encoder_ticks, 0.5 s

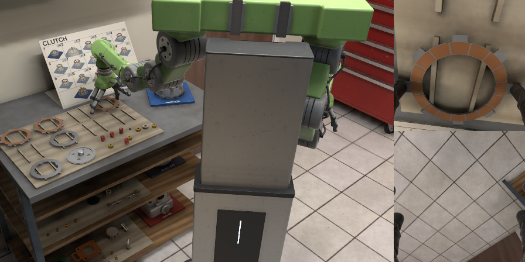R joints 20 -38 63 93 107 163 -3, 349 -296 85, 0 0 -100, 0 100 0, 126, tips 18 -74 147, 18 74 147, -18 74 147, -18 -74 147. L joints 39 37 14 43 141 116 66, 521 551 23, 0 0 -100, -80 60 0, 126, tips 18 98 131, 18 -104 128, -18 -66 146, -18 66 146. Torso joints 730. Base. Camera -1082 102 976, 83 3 -55, 6 -100 3
2281,1611,2767,3106,3267,3897,2010,126,18,-74,147,18,74,147,-18,74,147,-18,-74,147,2490,2474,2213,2534,3656,3369,2794,126,18,98,131,18,-104,128,-18,-66,146,-18,66,146,730,0,0,2048

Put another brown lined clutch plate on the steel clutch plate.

2281,1611,2767,3106,3267,3897,2010,126,18,-74,147,18,74,147,-18,74,147,-18,-74,147,2487,2447,2287,2559,3592,3480,2732,126,18,98,131,18,-105,126,-18,-52,148,-18,51,149,730,0,0,2048
